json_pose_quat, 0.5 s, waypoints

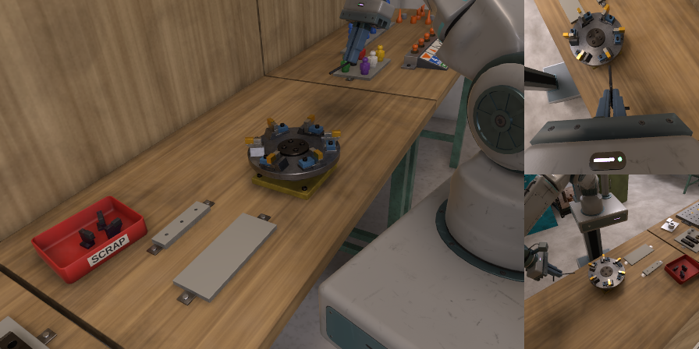R 538 -302 205, 3 48 -87, 98 -16 -5, 5. Base. Camera -51 444 525, 66 -51 -55, -66 -75 -10
{"arm": {"position": [0.538, -0.302, 0.205], "rotation": [0.181, -0.743, -0.621, -0.174], "gripper": 0.005}, "base": [0.000, 0.000, 0.000]}

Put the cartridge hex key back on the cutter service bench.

{"arm": {"position": [0.531, -0.365, 0.122], "rotation": [0.228, -0.723, -0.600, -0.254], "gripper": 0.000}, "base": [0.000, 0.000, -0.001]}
